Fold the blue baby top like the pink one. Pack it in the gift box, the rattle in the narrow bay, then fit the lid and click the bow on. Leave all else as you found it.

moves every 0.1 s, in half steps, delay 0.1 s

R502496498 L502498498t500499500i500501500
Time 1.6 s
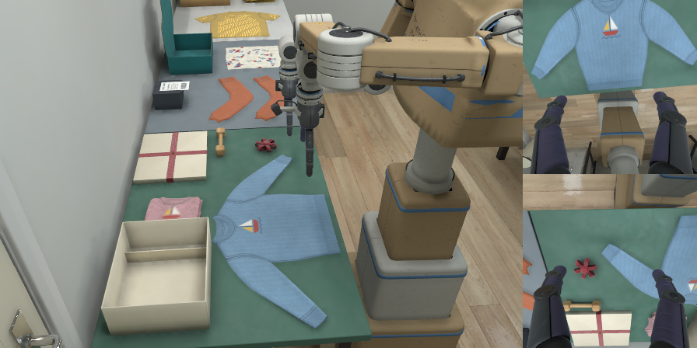C538 R518689561500600500502500400126t500426646i500574647e583651559 L525665479500600500498500600126t500575646i500426647e534583430

L497490480500500502500t500488500i500512500e499486482
L490480452500500506500t500488500i500512500e494466452
L486474430500500510500t500490500i500511500e498450434
L483472425500500510500t500493500i500511500e504442438
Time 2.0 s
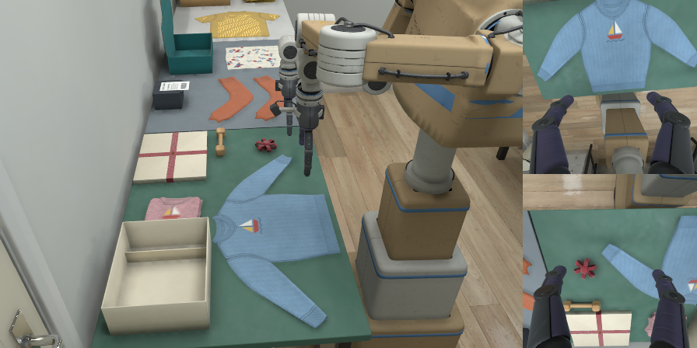C538 R518689561500600500502500400126t500426646i500574647e582651559 L523663473497600500498500600109t500563646i500438647e534579425

L483470425500500508500t500494500i500511500e510438440
L483472427498500508500t500495500i500511500e514442441
L484470429498500510500t500494500i500511500e518446441
R502498500 L486472428500500510500t500493500i500511500e520460441
